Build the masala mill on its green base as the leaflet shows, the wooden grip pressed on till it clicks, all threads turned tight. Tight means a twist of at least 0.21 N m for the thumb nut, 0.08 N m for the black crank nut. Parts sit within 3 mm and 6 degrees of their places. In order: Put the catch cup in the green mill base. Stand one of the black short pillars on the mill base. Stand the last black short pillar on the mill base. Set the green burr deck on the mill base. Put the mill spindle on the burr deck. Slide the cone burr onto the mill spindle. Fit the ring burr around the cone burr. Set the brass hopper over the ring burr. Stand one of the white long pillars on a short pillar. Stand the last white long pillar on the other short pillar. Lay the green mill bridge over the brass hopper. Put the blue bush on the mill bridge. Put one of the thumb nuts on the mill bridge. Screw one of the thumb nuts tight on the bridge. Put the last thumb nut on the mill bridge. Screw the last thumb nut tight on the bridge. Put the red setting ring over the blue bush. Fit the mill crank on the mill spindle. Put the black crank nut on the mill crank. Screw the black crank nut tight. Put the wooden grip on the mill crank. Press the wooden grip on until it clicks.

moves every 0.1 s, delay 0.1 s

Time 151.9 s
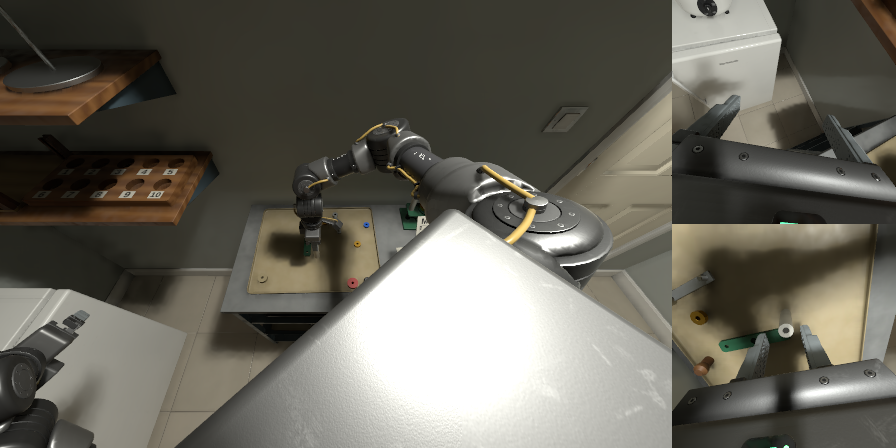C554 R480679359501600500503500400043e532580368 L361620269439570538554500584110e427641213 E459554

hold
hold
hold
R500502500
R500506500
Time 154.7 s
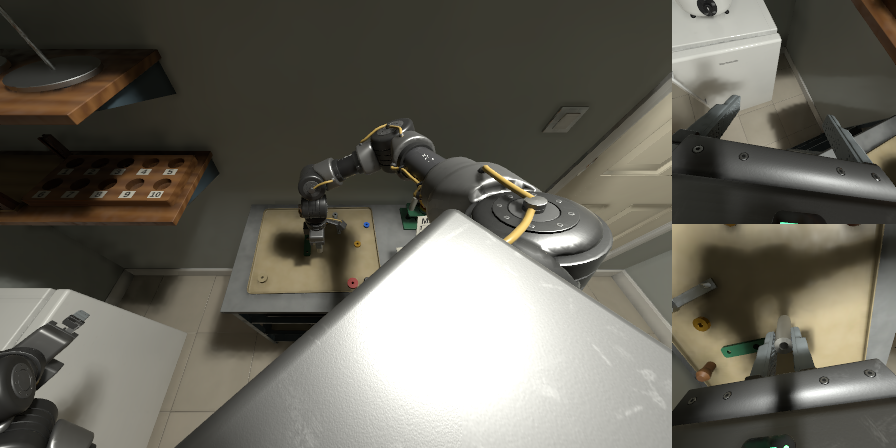C554 R487677361500600501503501400020e539578369 L361620269439570538554500584110e427641213 E459554

R547470517
R547471516
R546471516e549474501
R546472516
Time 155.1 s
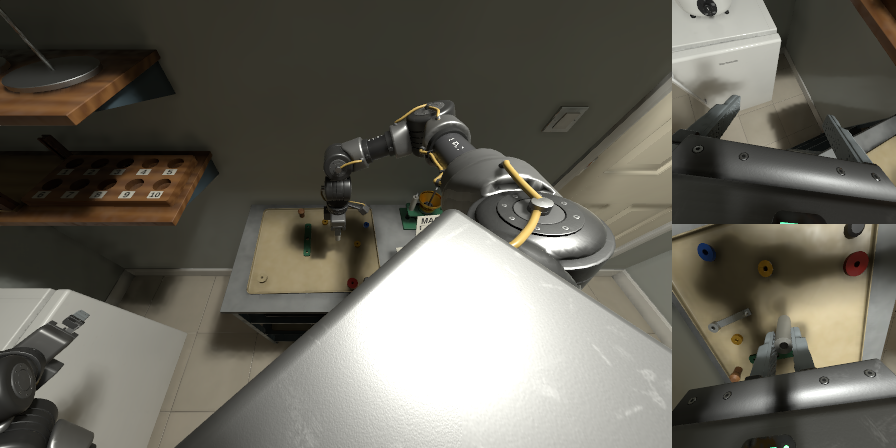C554 R505665368500600501503501400020e559568371 L360620269439570538554500584110e427641213 E459554

R546472517
R547472517
R548473517
R548475517
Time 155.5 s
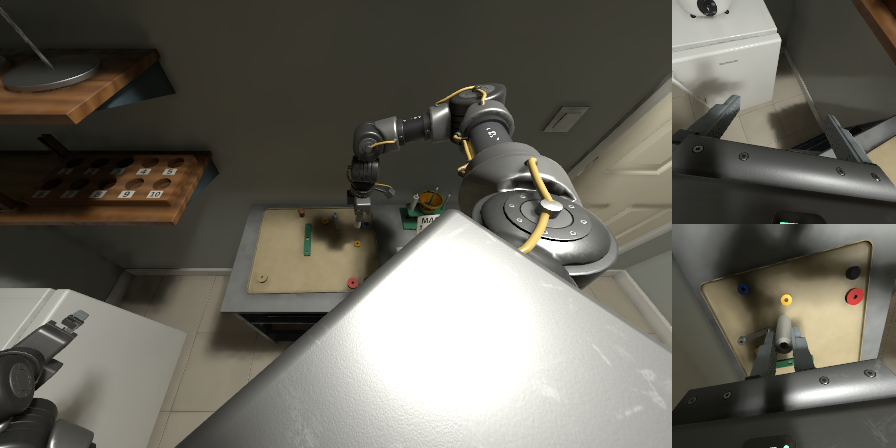C554 R524654375500600500503500400020e578560367 L360619269439570538554500584110e427640213 E459554

R549476517
R549477518
R549479518
R550480518
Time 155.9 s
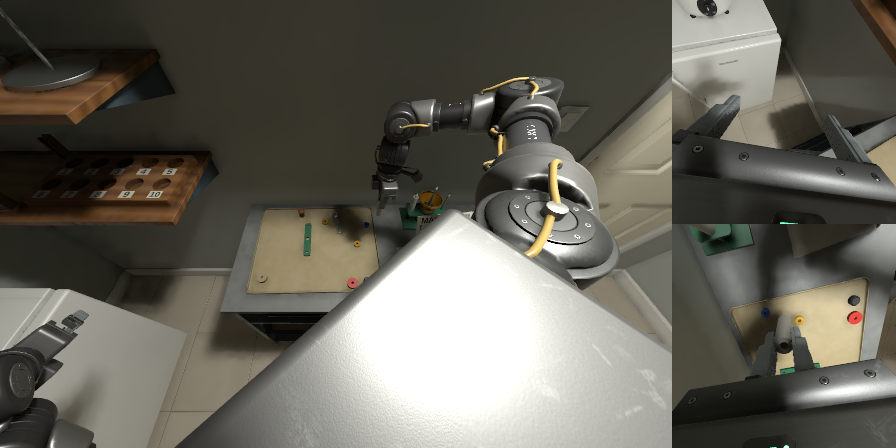C554 R543644382500600500503500400020e595554359 L360619269439570538554500584110e427640213 E459554

R552482519
R552484519
R552486519500500500500
R552487519
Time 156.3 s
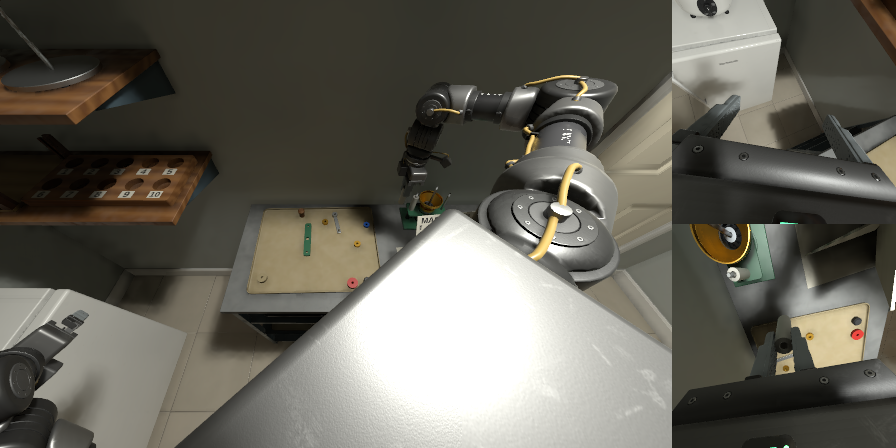C554 R566637390500600500503500400020e606552351 L360619269439570538554500584110e427640213 E459554

R553489519
R553490519
R553491519
R553492519
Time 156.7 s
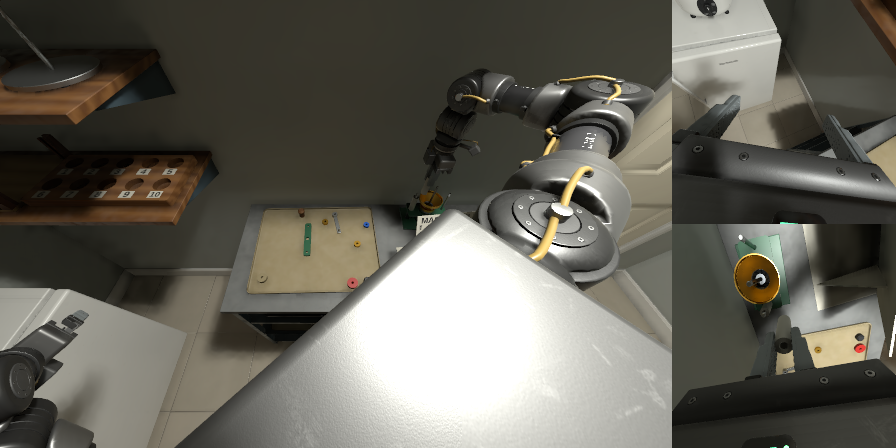C554 R585634397499600500503500400020e612551346 L360619269439570538554500584110e427640213 E459554

R553494519
R551499518
R542513515
R529526511
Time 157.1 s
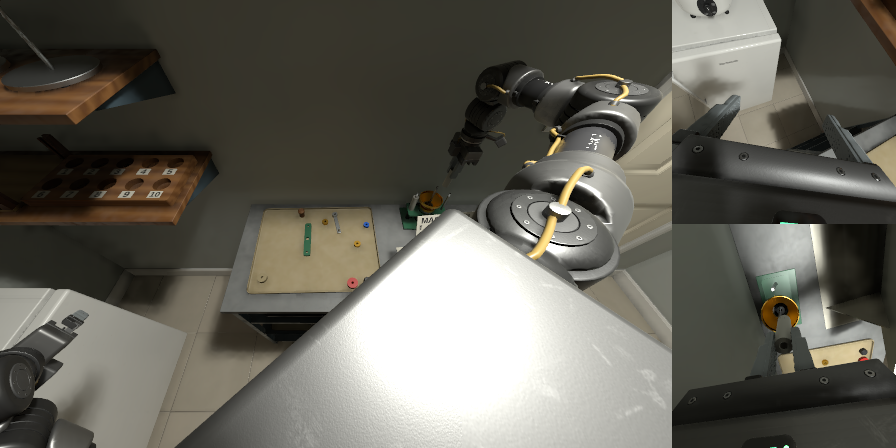C554 R604634403499600500503500400020e612551346 L360619269439569538554500584110e427640213 E459554

R514528506
R505520503
R500510500
hold
